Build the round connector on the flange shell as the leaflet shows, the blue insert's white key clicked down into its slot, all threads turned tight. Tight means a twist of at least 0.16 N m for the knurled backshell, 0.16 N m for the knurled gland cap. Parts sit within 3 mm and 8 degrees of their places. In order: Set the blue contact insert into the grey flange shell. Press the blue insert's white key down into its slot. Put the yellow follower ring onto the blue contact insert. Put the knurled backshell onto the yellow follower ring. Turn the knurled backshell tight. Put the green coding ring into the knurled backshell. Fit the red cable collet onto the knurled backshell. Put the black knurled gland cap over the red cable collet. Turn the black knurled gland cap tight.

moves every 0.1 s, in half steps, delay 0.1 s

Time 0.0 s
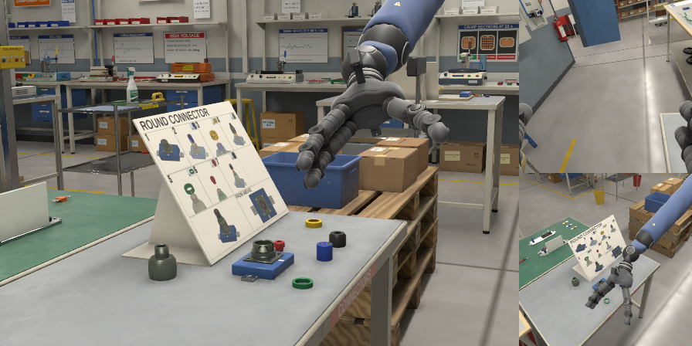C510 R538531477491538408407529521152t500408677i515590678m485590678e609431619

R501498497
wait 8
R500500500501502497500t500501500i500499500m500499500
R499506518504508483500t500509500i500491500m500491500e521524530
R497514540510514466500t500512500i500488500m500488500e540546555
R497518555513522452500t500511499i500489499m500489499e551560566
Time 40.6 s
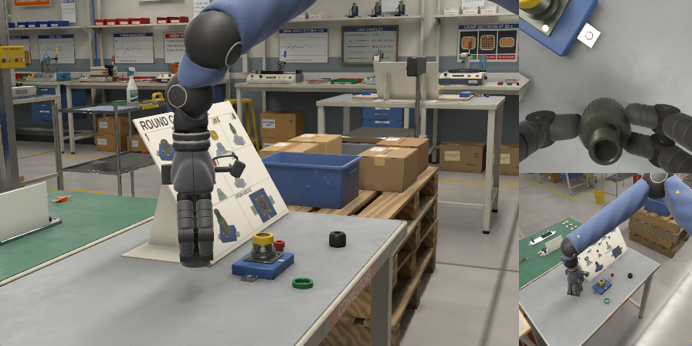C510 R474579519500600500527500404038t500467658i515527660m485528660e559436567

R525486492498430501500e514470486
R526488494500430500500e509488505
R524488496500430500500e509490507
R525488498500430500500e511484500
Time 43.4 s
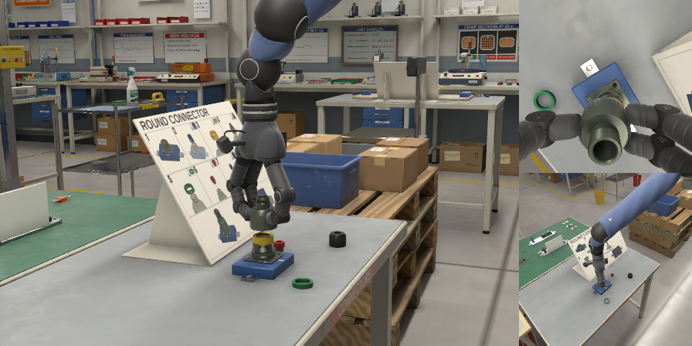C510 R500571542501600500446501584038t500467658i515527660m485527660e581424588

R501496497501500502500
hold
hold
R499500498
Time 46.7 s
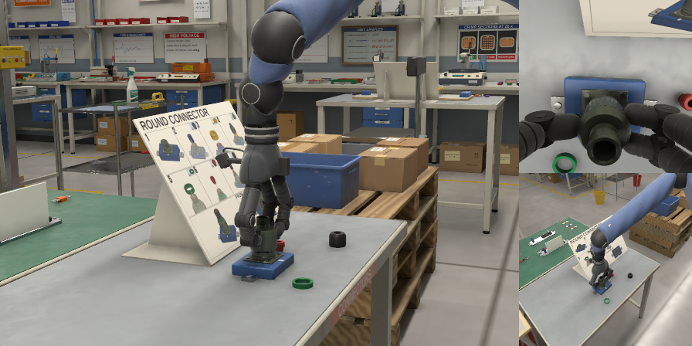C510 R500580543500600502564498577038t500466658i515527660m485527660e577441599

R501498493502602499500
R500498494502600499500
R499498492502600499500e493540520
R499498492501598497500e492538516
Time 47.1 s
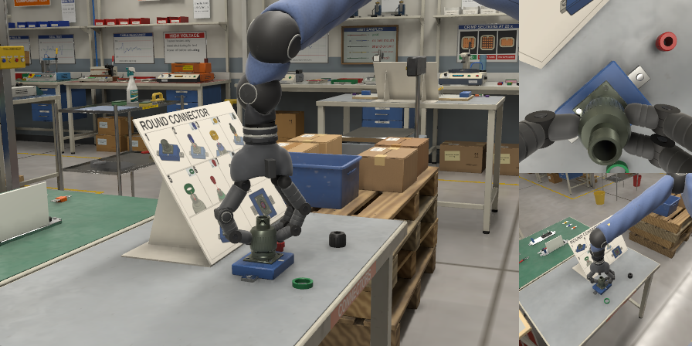C510 R500580543501600502598498522038t500466658i515527660m485527660e576448604

R499498492499598498500e494536518
R497498493500598500500e497536519
R497498493502598499500t500509498e496536517
R497498493501598497500e496538517
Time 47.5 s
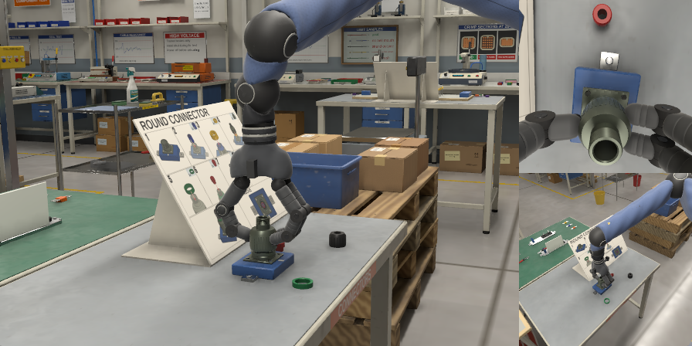C510 R500580542502600500582498442038t500467658i515527660m485527660e576455608

R495498493501598497500e496538517
R496500495502598499500e499536518
R496500495502598499500
R494498496499598498500
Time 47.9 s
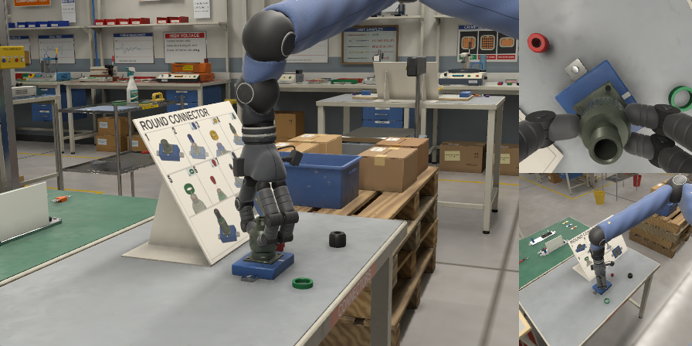C510 R500580542501600499522499402038t500466659i515527660m485527660e576462612

R494500496499598498500e500534515
R494500496500598500500
R495498498502598499500
R495500498499598498500e500530511
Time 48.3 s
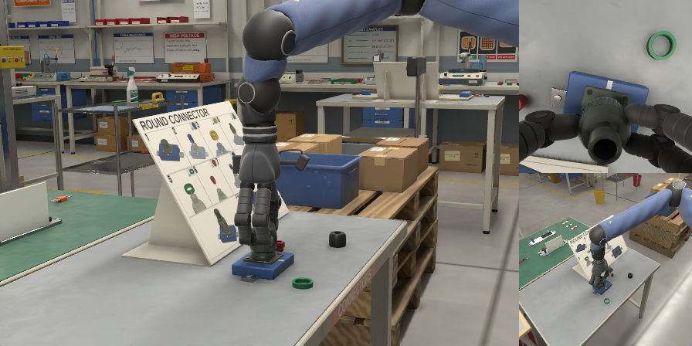C510 R500580542500600498459498409038t500466659i515527660m485527660e577469615

R496500500499598498500
R496500500500598500500
R496500502500596500500e499526507
R496500502500596500500
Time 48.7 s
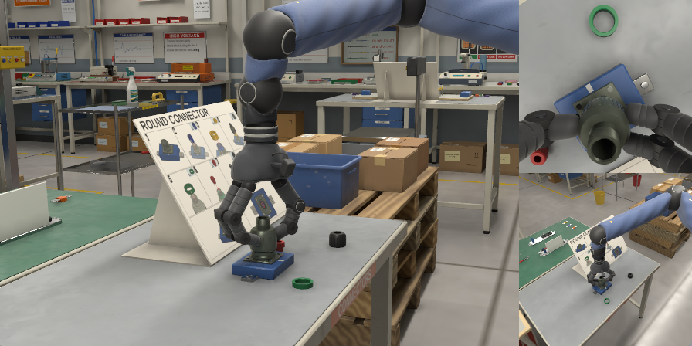C510 R499581542498600498405498468038t500466659i515526660m485527659e577473617

R496500502500574500500
R498500501500536500500
hold
hold
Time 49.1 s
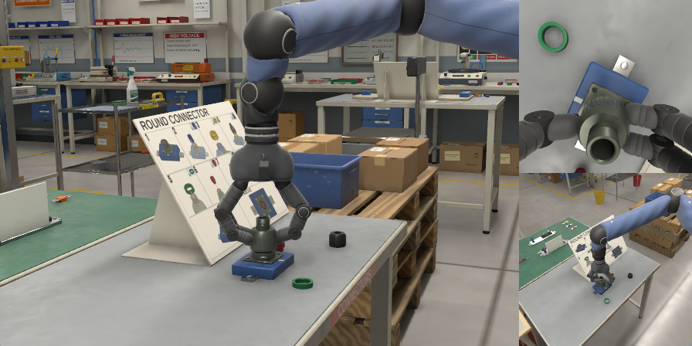C510 R499581542498600499400498502038t500465659i515526660m485526659e577476618

R497498499t500507499i500494498m500494498e501488497
Rt500502499i500498499m500498499e502478495
R499496498t500500501i500501500m500501500e501476493
R499496498500492500500t500499502i500503500m500502500e502478495
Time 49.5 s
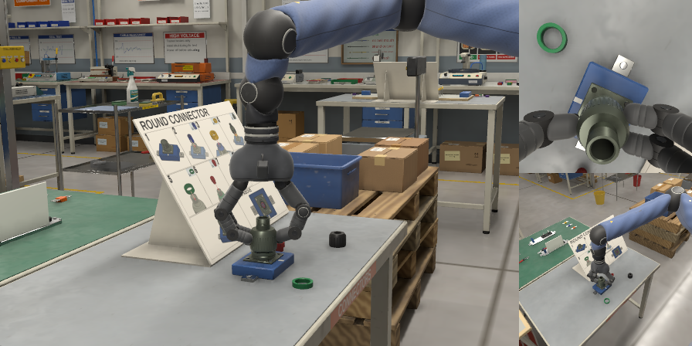C510 R499580542498600499400498502040t500464659i515526660m485527659e577472616

R501496497502458499500t500498506i500504500m500504500e498476490
R503500497503420497500t500498507i500504500m500505500
R503500497502404499500t500493509i500509505m500509505e496476484
R501498497500400500500t500499503
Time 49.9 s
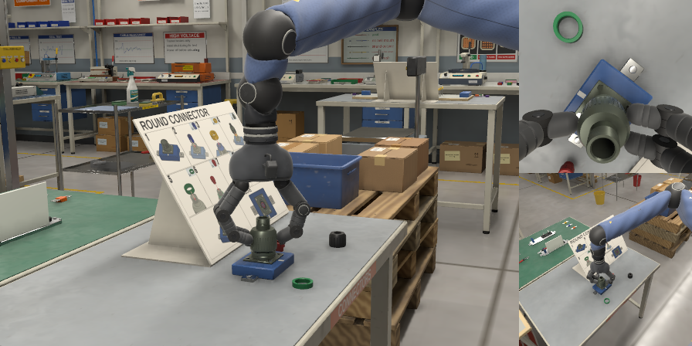C510 R499581542500600500407500463047t500461666i515530660m485531660e576466613

R504496498500402500500t500500498
R501496497500402500500e501474491
R501498497498402501500t500501496m500501501
R500498496498400501500e502474488
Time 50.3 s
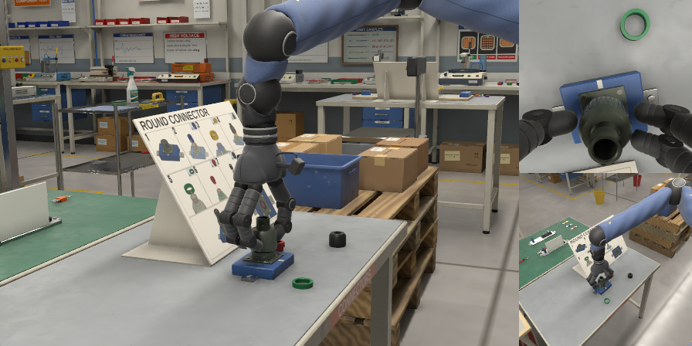C510 R500581542500600500464500407054t500461665i515537665m485537665e576460611

R501498497501402502500
R499496498501404502500
R499496498498408501500
R499498498498412501500
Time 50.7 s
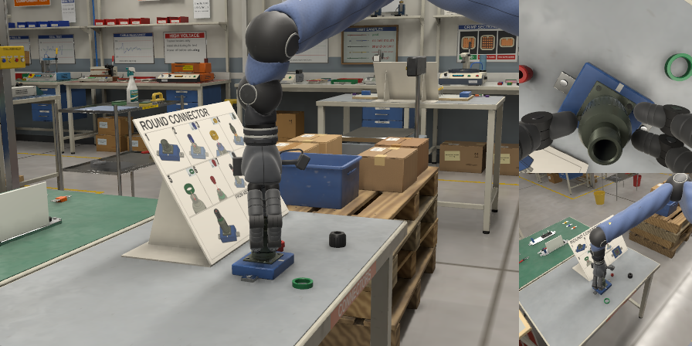C510 R500581542500600500534500406054t500461663i515537665m485538665e577455609

R501498497499410503500
R501498497501406502500
R501496497500404500500
R500496496500402500500
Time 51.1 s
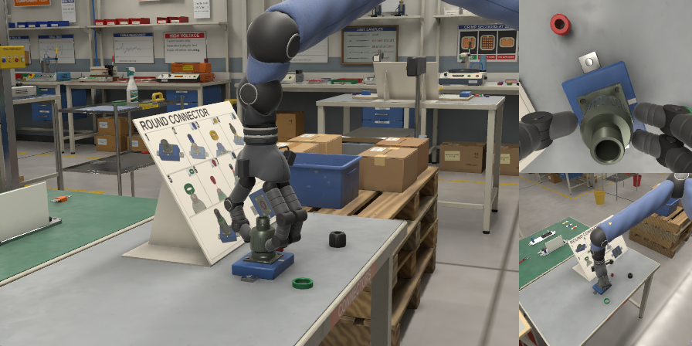C510 R500581542500600500587500450054t500461663i515537665m485538665e577451606

R501498497501402502500e499472483
R501498497499400503500
R501498497498402501500e501472480
R501498497500402500500
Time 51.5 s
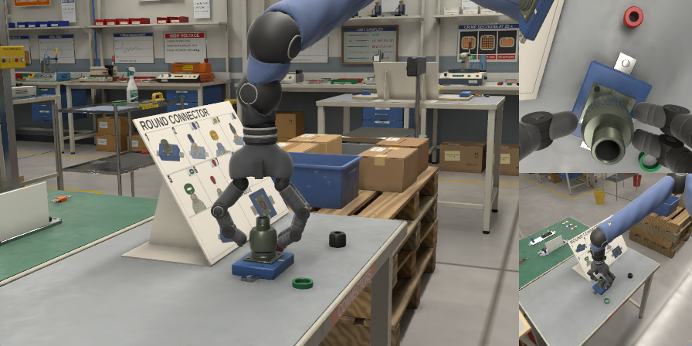C510 R500581542500600500598500521054t500461663i515537665m485538665e577444602

R499496498501402502500
R501496497498402501500e499472477
R501496497498402501500
R501498497499400503500
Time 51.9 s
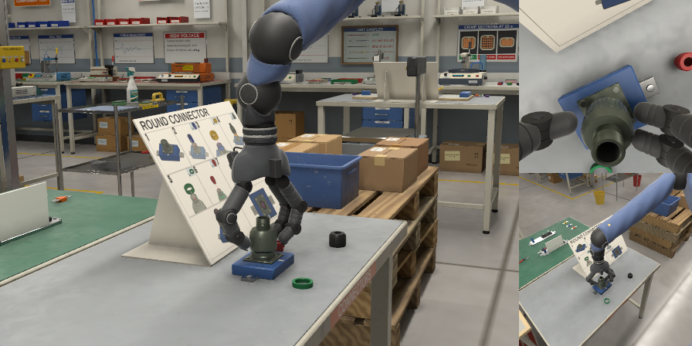C510 R500581542500600500558500582054t500461663i515537665m485538665e577437596

R501498497501400502500e497472471
R501498497500400500500
R498496496500398500500e496470465
R499498498498398501500
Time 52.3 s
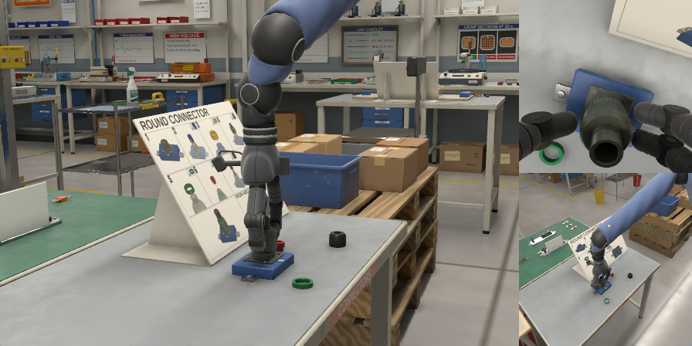C510 R500581542500600500495500600054t500461663i515537665m485538665e577430589

R501496497498408501500
R501496497500444500500
hold
hold
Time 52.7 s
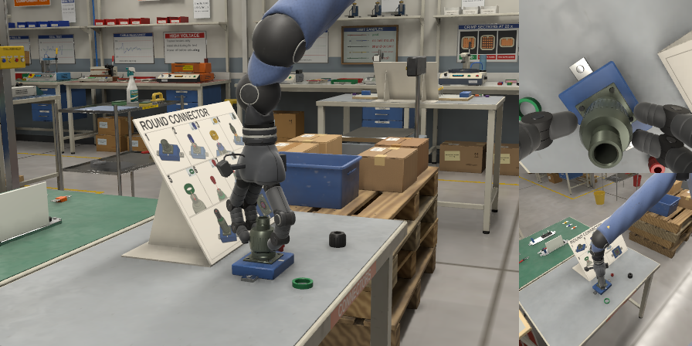C510 R500581542501600500445500583054t500461663i515537665m485538665e577426585

Ri500500499m500499499
R501498497t500505495i500496495m500495495
hold
Ri500496496m500496496
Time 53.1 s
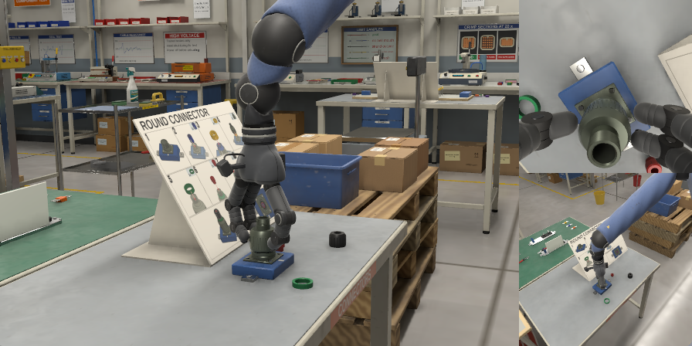C510 R500581542501600500445500584048t500464661i515535662m485534662e577426585

R501498497i500496499m500497499
Rt500496504i500495500m500495500
Ri500495500
Ri500495500m500501500
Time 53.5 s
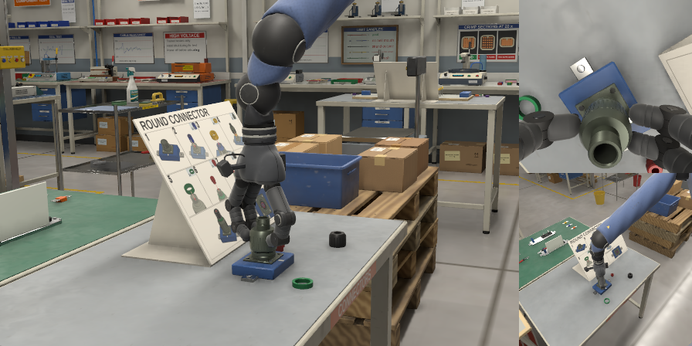C510 R500581542501600500445500584045t500462662i515528660m485530661e577426585

Ri500495500
Rt500501499i500499500m500499499
Rt500507496i500498499m500495499
Rt500510495i500495498m500492498
Rt500511495i500493497m500491497
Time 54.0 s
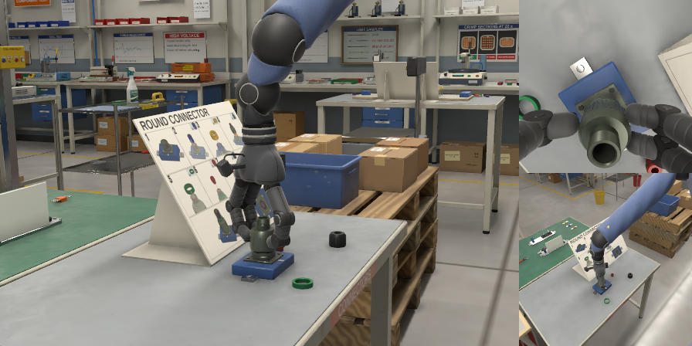C510 R500581542501600500445500584039t500466660i515527660m485529660e577426585

hold
Rt500510495i500491497m500490497
R501496497500526500500e499510509
R501496497500568500500t500509496
R501498497500596500500
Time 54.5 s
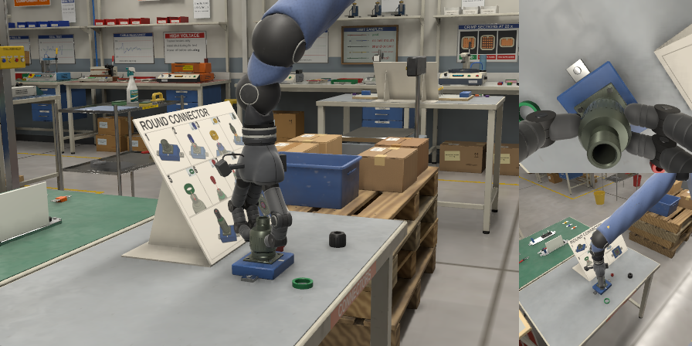C510 R500581543500600500466500594038t500467659i515527660m485529660e577428587

R503498497500602500500e498536538
R502498495499604498500
R502498495499604498500
R502498495499606498500e498540531
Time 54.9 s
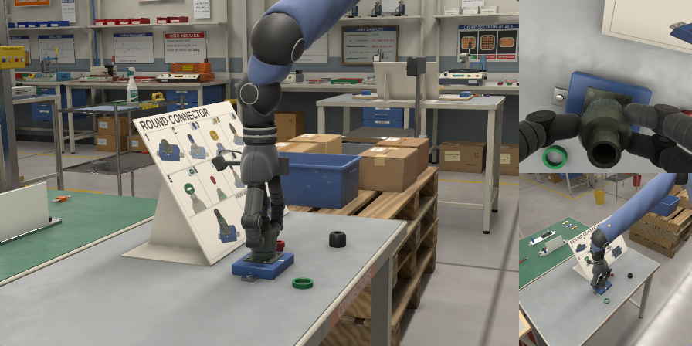C510 R500581543500600500540500591038t500467659i515527660m485529660e577435595

R501498493502602499500
R501498493502600499500
R501498493500600500500
R500498494500600500500e498538527
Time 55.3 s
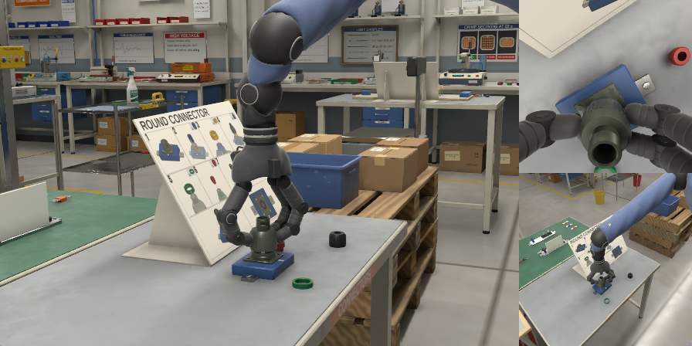C510 R500581543500600500592500539038t500467659i515527660m485529660e578443601

R499498492500600500500
R499498492500600500500e496536521
R497498493500598500500e495534519
R497498493500600500500e494536518
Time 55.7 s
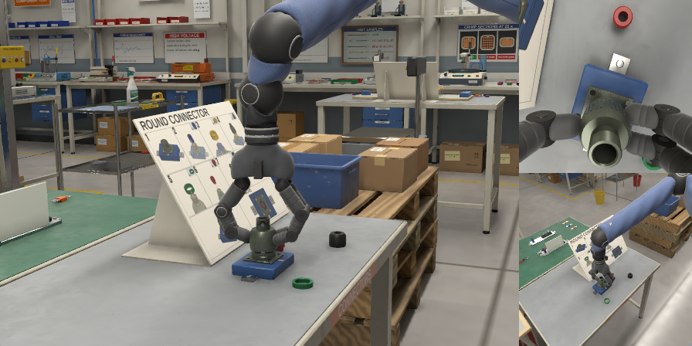C510 R500581543500600500591500459038t500467659i515527660m485529660e577449606

R497498493500600500500e496536517
R495498493502600499500e495534515
R496498495501600497500e493536514
R496498495500600500500
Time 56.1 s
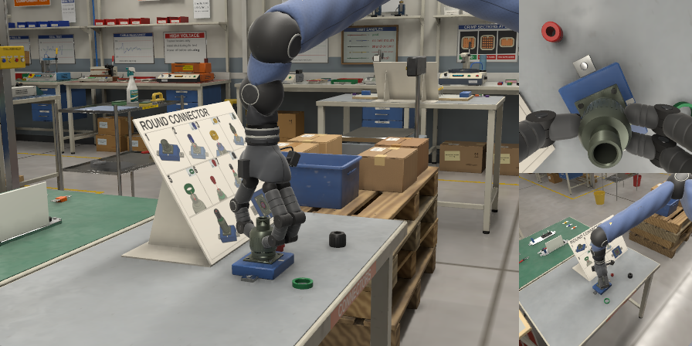C510 R500581542500600500540500408038t500467659i515527660m485529660e577456609

R494498496502598499500e497532514
R495498498502598499500
R495498498502600499500t500508497i500490496m500490496e496530510
R495498498502600499500
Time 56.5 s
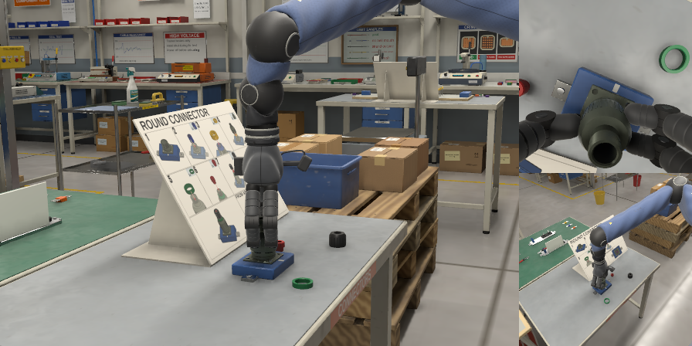C510 R500581542500600500477500403038t500466659i515526660m485528660e577462612

R496498500502600499500e495528509
R496498500502600499500
R496498502502600499500
R498498501500600500500e500528511
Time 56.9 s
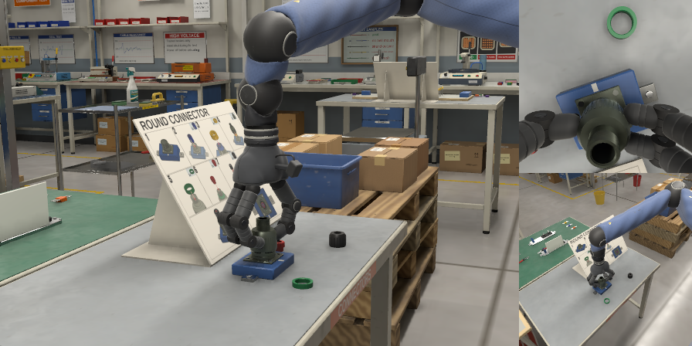C510 R500581542500600500413500451038t500466659i515526660m485528660e576468614

R499498503500600500500
R501498502501590497500
R501498502501554497500
R501498502500520500500
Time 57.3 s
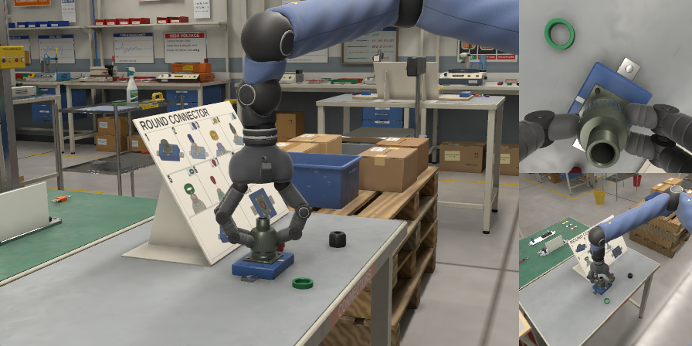C510 R499581542500600500400500500038t500465659i515526660m485527660e575473615

R503498501500504500500
hold
Rt500507498i500494497m500494498e502494499
R502496499t500502499i500498499m500498499e500484494
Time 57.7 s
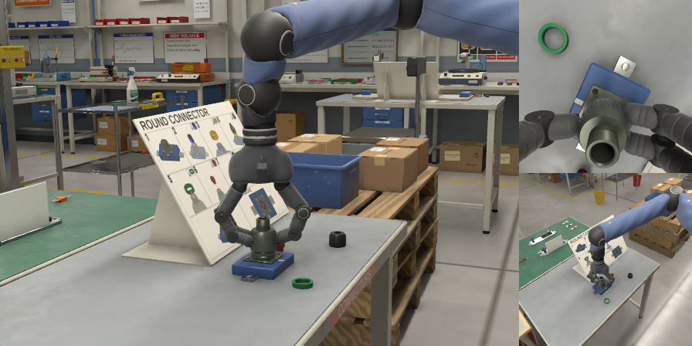C510 R500581542500600500400500501039t500465659i515526660m485528660e576472615

R501494497t500499501i500501500m500501500e498480490
Rt500498503i500502500m500502500e501478493
R502494499500490500500t500497506i500504500m500503500e501478491
R502496499500456500500t500496508i500506500m500505500e501478493
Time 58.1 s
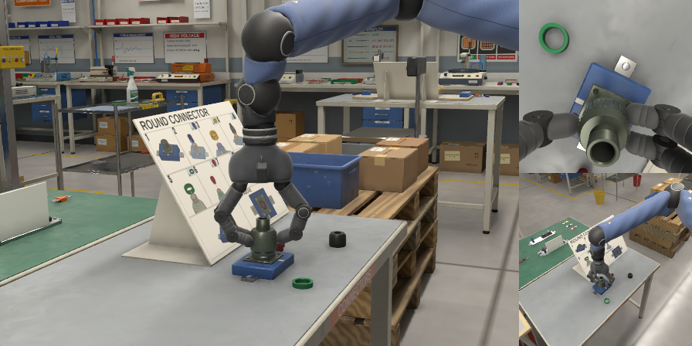C510 R500581542500600500400500498044t500463663i515528660m485530660e576467613

R502500499500420500500t500495507i500511505m500508505
R500500500498404501500t500498501i500508505m500506505e501480491
R499500498498402501500t500502495
R501498497499402503500t500502495e503476490
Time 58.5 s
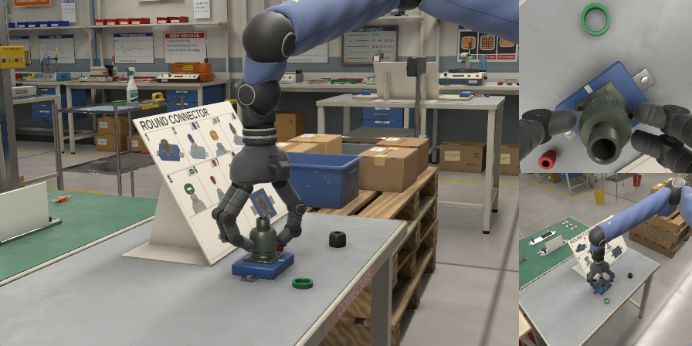C510 R500581542500600500428500431054t500461665i515538665m485538665e576462611

R503498497499402503500t500502496
R500494496499402503500t500500499e502474488
R499498498500406500500
R499496498500410500500
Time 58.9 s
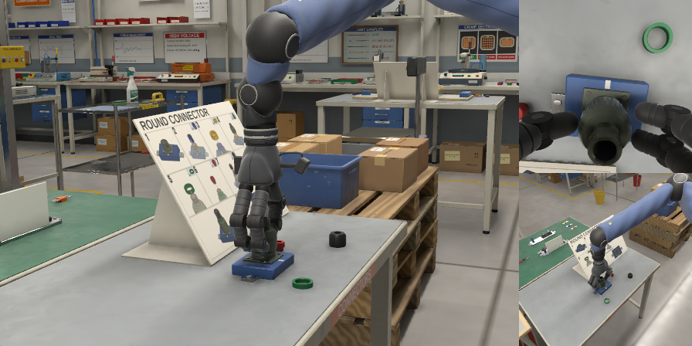C510 R500581542500600500483500401054t500461663i515538665m485538665e576455609

R501498497500412500500e501494497
R501498497499408503500
R501498497499404503500
R501496497500402500500e499472483
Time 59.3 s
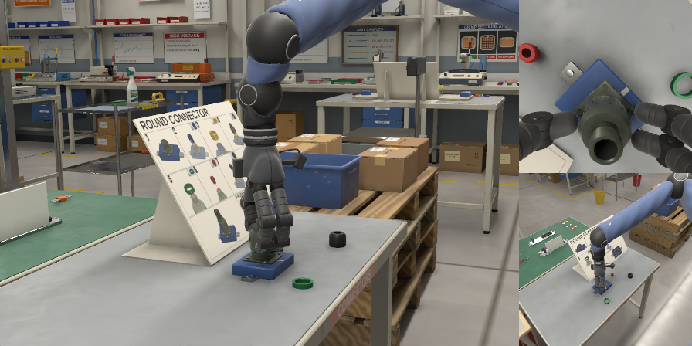C510 R500581542500600500549500413054t500461663i515538665m485538665e577452607

R500496496500402500500
R498498496501402502500e501468480
R501498497501402502500
R502496499500402500500
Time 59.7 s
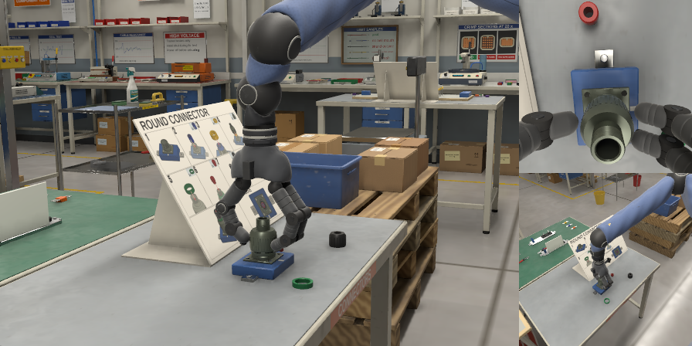C510 R500581542500600500597500478054t500461663i515538665m485538665e577445602

R501496497498402501500e501474480
R501498497498402501500
R501498497499402503500
R501498497499402503500e498472475
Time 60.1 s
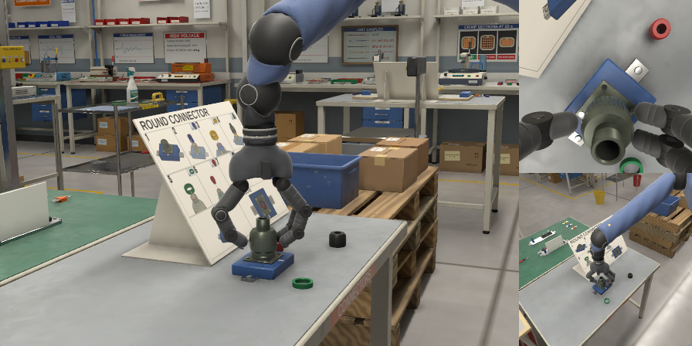C510 R500581542500600500591500541054t500461663i515538665m485538665e577439598

R499496498500402500500
R498496496500400500500
R501498497498400501500e499474470
R501496497499398503500
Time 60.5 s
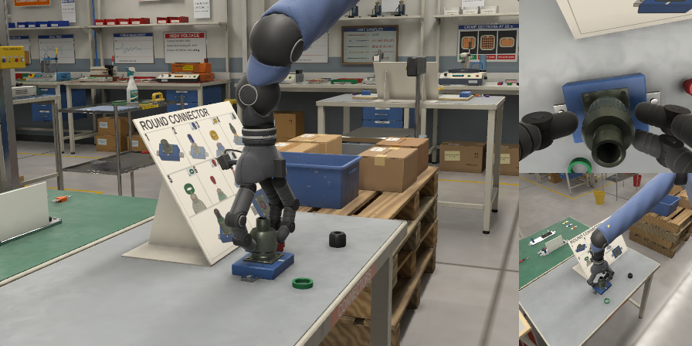C510 R500581542501600500530500595054t500461663i515538665m485538665e577431590

R501496497499396503500
R501496497498398501500
R501498497500398500500e494472459
R499498498501414502500
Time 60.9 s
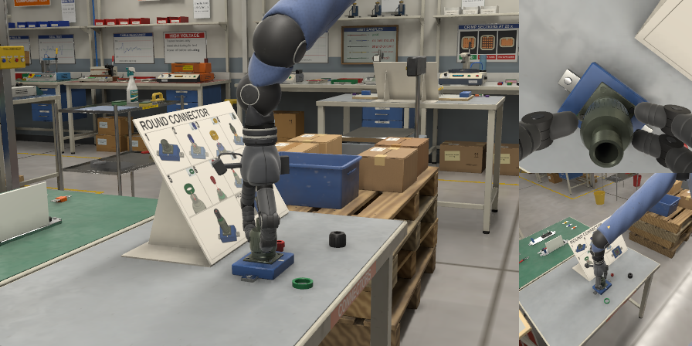C510 R500581542500600500456500590054t500461663i515538665m485538665e577424582

R501498497501454502500
R502496499500486500500
hold
hold
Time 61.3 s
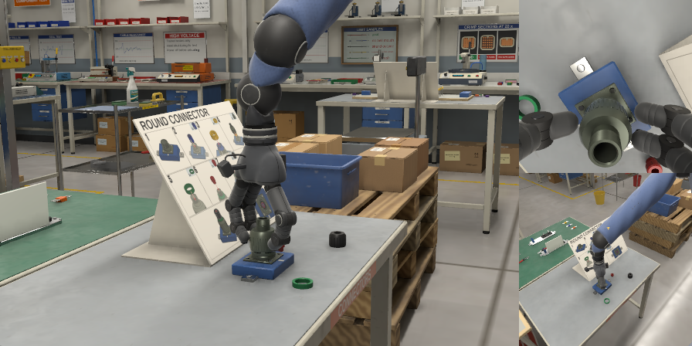C510 R500581543500600500445500583054t500461663i515538665m485538665e577422580

R500498496t500504495i500495495m500495495
hold
hold
Rt500501499i500497499m500497499
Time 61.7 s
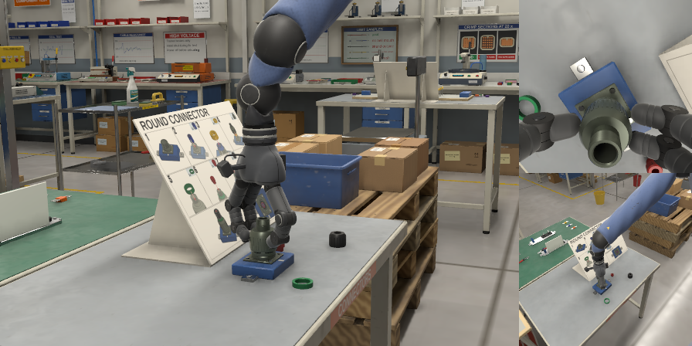C510 R500581542500600500445500584045t500465658i515533660m485533660e577422580

Rt500501500i500495500m500495500
Rt500502500i500495500
Rt500503500i500495500m500499500
Rt500498501i500495500m500501500
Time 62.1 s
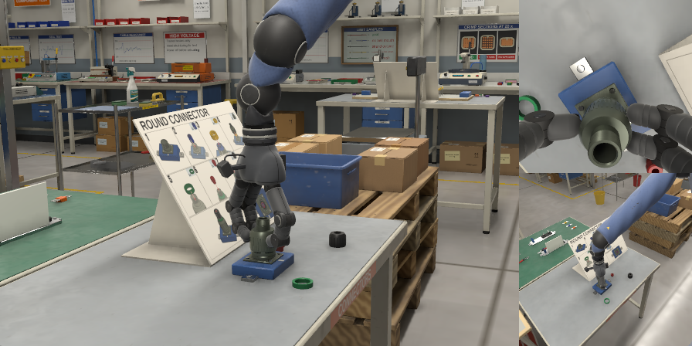C510 R500581542500600500445500584040t500466659i515528660m485530660e577422580

Rt500501500i500498499m500497499
Rt500504499i500496498m500494498
Rt500508497i500494497m500491497
Rt500508497i500493497
R500498496500516500500i500493498m500492498e498522527
R501498497500556500500e499546556
R501498497500588500500m500491498
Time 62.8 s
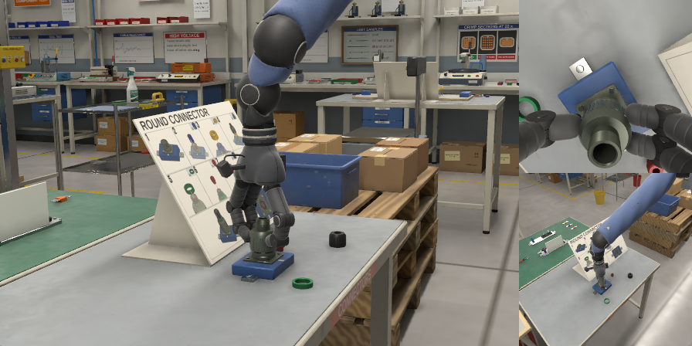C510 R500581542500600500461500592039t500467659i515527660m485529660e577426585

R501498497502602499500t500508497i500492497m500491497
R502498495502604499500t500509496i500491497m500490497
R502498495502604499500
R502498495500604500500e498538533
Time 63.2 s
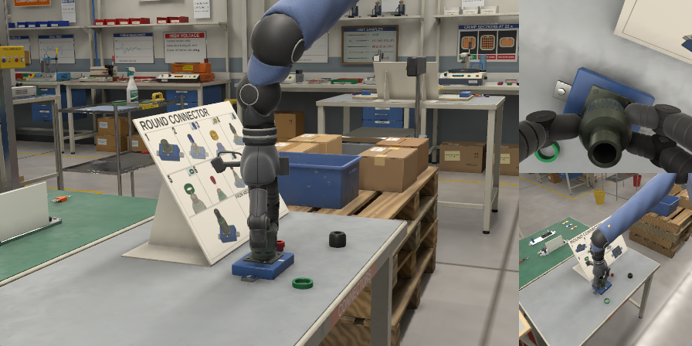C510 R500581543500600500535500594038t500467658i515527660m485529660e577435594

R502498495500604500500
R502498495500602500500
R500498494499598498500e495538526
R500498494499600498500
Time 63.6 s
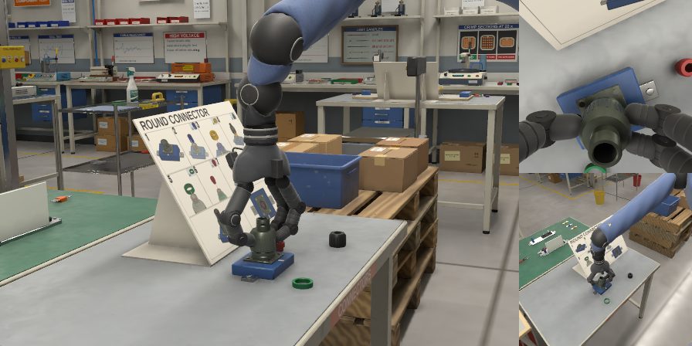C510 R500581543500600499590500544038t500467658i515527660m485529661e577442601

R500498494502600499500
R500498494502600499500e495536519
R500498494502600499500
R500498494502600499500
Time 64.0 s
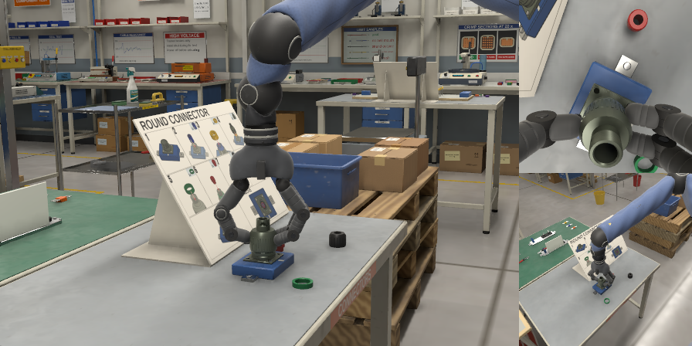C510 R500581543500600500596500472038t500467658i515527661m485529661e577449605

R498498494502598499500e496534517
R498498494502598499500
R496498495502596499500e495522509
R496498495502592499500e496510502
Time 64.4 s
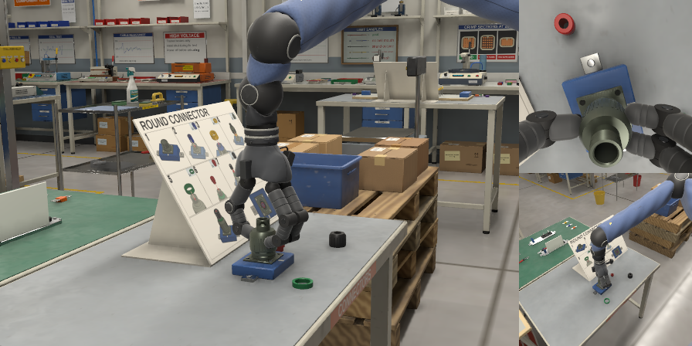C510 R500581543500600500561500421038t500467658i515527661m485528661e577455609

R496498495502590499500
R496498495502594499500e496528510
R495498498502598499500
R495498498502600499500e496528510
